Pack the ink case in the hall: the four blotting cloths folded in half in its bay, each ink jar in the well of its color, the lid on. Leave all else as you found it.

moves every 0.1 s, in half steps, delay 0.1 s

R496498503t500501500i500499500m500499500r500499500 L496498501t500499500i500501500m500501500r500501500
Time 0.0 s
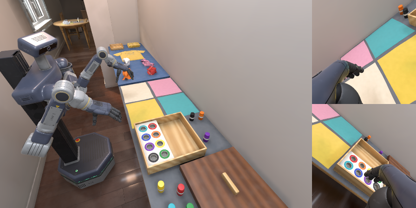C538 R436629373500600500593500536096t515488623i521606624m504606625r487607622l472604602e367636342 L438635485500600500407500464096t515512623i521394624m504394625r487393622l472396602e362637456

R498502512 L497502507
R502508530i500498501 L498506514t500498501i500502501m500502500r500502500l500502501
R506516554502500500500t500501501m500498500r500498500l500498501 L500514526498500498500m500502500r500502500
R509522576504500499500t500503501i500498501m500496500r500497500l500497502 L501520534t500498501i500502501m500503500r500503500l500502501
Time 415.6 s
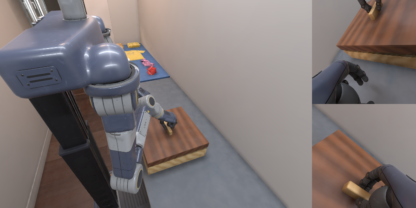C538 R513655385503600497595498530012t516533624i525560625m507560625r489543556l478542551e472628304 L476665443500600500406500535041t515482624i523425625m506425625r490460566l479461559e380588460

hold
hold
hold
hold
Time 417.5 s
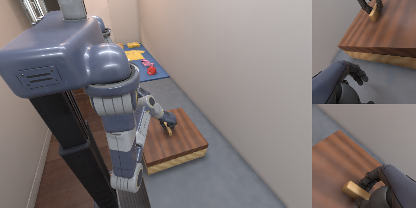C538 R513656385502600496596499529012t516533624i525560625m507560625r489543556l478542551e472628304 L476665443500600500406500535041t515482624i523425625m506425625r490460566l479461559e380588460

R498498498
R500498498
hold
hold
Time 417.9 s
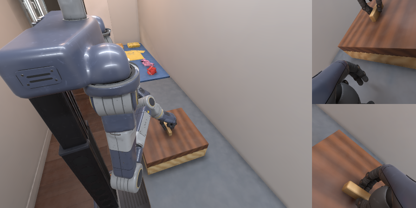C538 R513657385503600496596499529012t516533624i525560625m507560625r489543556l478542551e472628304 L476665443500600500406500535041t515482624i523425625m506425625r490460566l479461559e380588460

hold
R498498498
R498500498
R498500498
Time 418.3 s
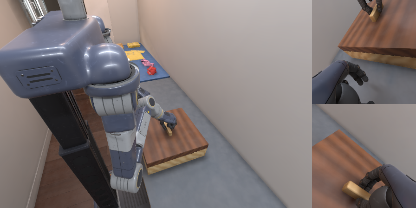C538 R513657385502600496596499529012t516533624i525560625m507560625r489543556l478542551e472628304 L476665443500600500406500535041t515482624i523425625m506425625r490460566l479461559e380588460

R498500498
R498500498
R498502498
R498504498500498502500
hold
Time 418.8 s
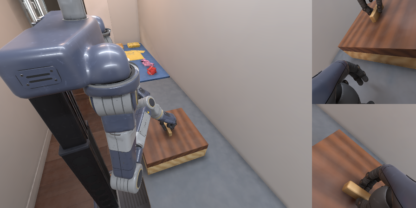C538 R513658385503600496596499529012t516533624i525560625m507560625r489543556l478542551e472628304 L476665443500600500406500535041t515482624i523425625m506425625r490460566l479461559e380588460

R498504498500500500500
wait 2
R498508498
R498510498
R498514498
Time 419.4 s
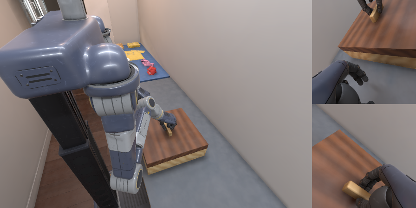C538 R513658385503600497596498530011t516533624i525560625m507560625r489543556l478542551e472627304 L476665443500600500406500535041t515482624i523425625m506425625r490460566l479461559e380588460

R500516498
hold
hold
R497510496
R497506496
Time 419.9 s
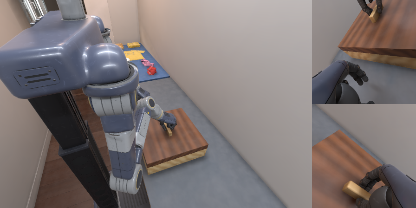C538 R513658385503600497596498529011t516533624i525559625m507560625r489543556l478542551e472627303 L475665443500600500406500535041t515482624i523425625m506425625r490460566l479461559e380588460

R498502498
Rt503526489i497486495m498486494
R498502498t501509497i499495498m499495498
Rt500499500i500501500m500501500
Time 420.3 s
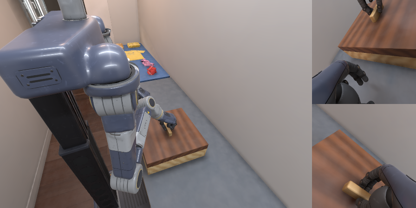C538 R513658385502600496596499530012t516533624i525560625m506560625r489543556l478542551e472628304 L476665443500600500406500535041t515482624i523425625m506425625r490460566l479461559e380588460

Rt500498500i500502500m501502500
Rt500497500i500503500m501503500
R499500496t500497500i500504500m501504500
Rt500489500i499512500m500512500r500500503l501498502
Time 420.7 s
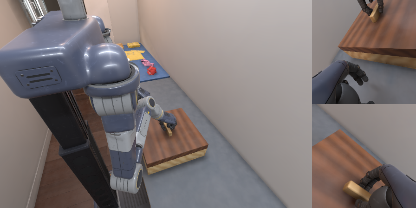C538 R513658385502600496595499530018t515530624i525563625m507563625r489543556l478542551e472628304 L476665443500600500406500535041t515482624i523425625m506425625r490460566l479461559e379588460

Rt500489500i499512500r500499503l501497503
Rm499508500r500498507l501498505
Rr500499503
Rr500500502l500500503
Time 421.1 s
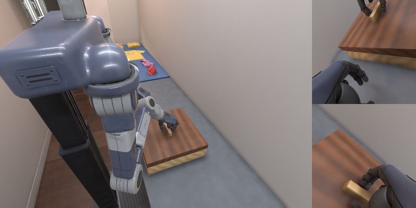C538 R513658385502600496595499530041t515519624i524575625m507575625r490541562l479539556e472627304 L476665443500600500406500535041t515482624i523425625m506425625r490460566l479461559e380588460

Rr500500502
Rl500500502
Rr500500502
Rr500500502l501500502
Rr500500502
hold
R498498498t500498501i500502500m500502500r500499501 L500498498t500502500i500498500m500498500
R498486498 L500494500e497504492
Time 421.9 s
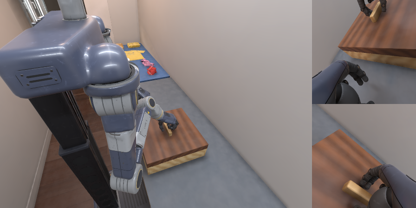C538 R513658385502600496595499530042t515518624i524575625m507575625r490541565l479539559e472627304 L476665443500600500406500535041t515482624i523425625m506425625r490460566l479461559e380588460

R500474498t500496500i500504500m500504500 L500488502t500504500i500495500m500496500e494508485
R500462498t500496500i500504500m500504500 L501480504500498500500t500505500m500496500e492506485
R499454496500498500500 L499474508500496500500i500496500m500496500e491506483
R502444488502492502500t500493500i500507500m500507500 L500462516500496500500t500507500i500493500m500493500e488512473
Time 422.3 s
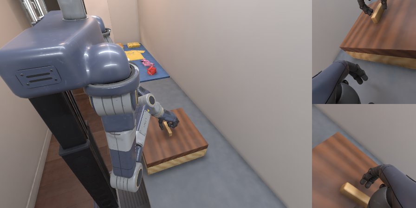C538 R513651385502600496595499530051t515514624i524580625m507580625r490540566l479539559e471628306 L476662444500600500406500535051t515486624i523420625m506420625r490460566l479461559e378590457

R506440473505484503500t500497500i500503500m500503500 L503452522500496500500t500503500i500497500m500497500e491520467
R512450458505476503500t500493500i500507500m500507500e505490463 L503452524500496500500t500507500i500493500m500493500e497524468
R515462447505472503500t500497500i500503500m499503500 L506458525500496500500t500503500i500497500m500497500e503526475
R517468439502468502500t500493500i499507500m499507500 L508462525500496500500t500507500i500494500m500493500e509528480
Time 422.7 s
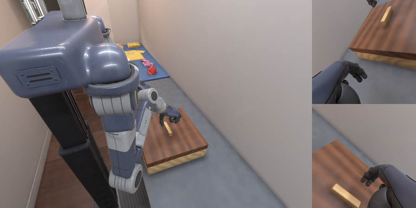C538 R514641380501600499591500540060t515509625i524585625m507585625r490540566l479539559e471627303 L476654449500600500405500532061t515491624i524415625m506415625r490460566l479461559e377593451

R521470432500468500500t500496500i499503500m500504500 L508466525500494502500t500503500i500498500m500497500e514528486
R522474426500468500500t500494500i500505500m500505500 L510470525500494502500t500506500i500495500m500495500e516520500
R523478422500470500500t500496500i500504500m500504500 L512474525500494500500t500503500i500497500e514508512
R522484426500472500500 L511482523500494500500t500504500i500496500m500497500
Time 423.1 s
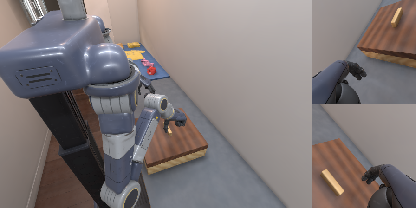C538 R519634363500600500577500563075t515502625i524592626m506592626r490540566l479539559e467620284 L479645455500600500404500528074t515498624i524409625m507408625r490460566l479461559e380599449

R517488437500476500500 L509488517502496500500m500498500
R515492449502482500500t500499500 L508492513502498500500
R512496458502486500500 L505494509500498500500
R509500466500490500500 L503496508500498500500
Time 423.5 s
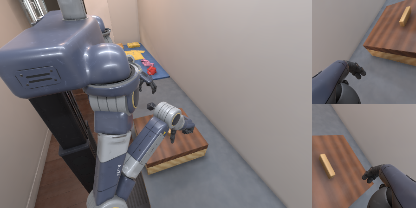C538 R523632352500600500567500574079t515500625i524594626m506594626r490540566l479539559e463615278 L481643459500600500403500525080t515501624i524406625m507406625r490460566l479461559e381599451

R504500475498494502500 L503498504500498500500
R502500488
R499500496500498500500
L498500500
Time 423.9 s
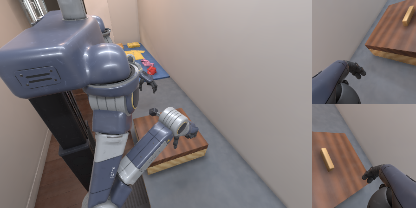C538 R524632346500600500563500578080t515499625i524594626m506594626r490540566l479539559e461613275 L482643460500600500403500524080t515501624i524406625m507406625r490460566l479461559e382599452

hold
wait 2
R500500500
hold
hold
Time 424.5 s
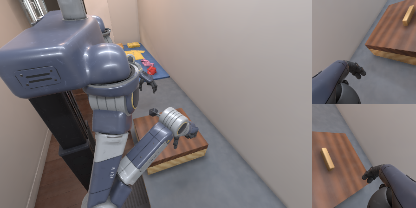C538 R524632346500600500562500578080t515499625i524594626m506594626r490540566l479539559e461613275 L482643460500600500403500524080t515501624i524406625m507406625r490460566l479461559e382599452

R498500500
hold
hold
hold
hold
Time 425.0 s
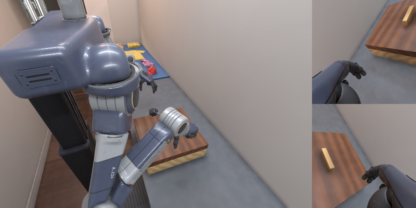C538 R524632347500600500562500578080t515499625i524594626m506594626r490540566l479539559e461613275 L482643460500600500403500524080t515501624i524406625m507406625r490460566l479461559e382599452

hold
hold
hold
hold
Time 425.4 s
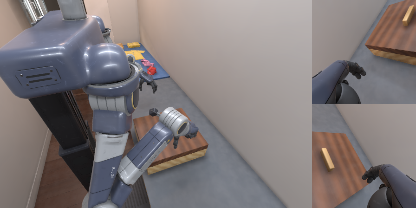C538 R524632347500600500562500578080t515499625i524594626m506594626r490540566l479539559e461613275 L482643460500600500403500524080t515501624i524406625m507406625r490460566l479461559e382599452

hold
hold
hold
hold
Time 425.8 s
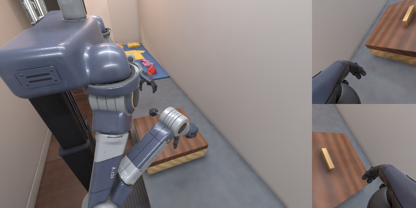C538 R524632347500600500562500578080t515499625i524594626m506594626r490540566l479539559e461613275 L482643460500600500403500524080t515501624i524406625m507406625r490460566l479461559e382599452

done
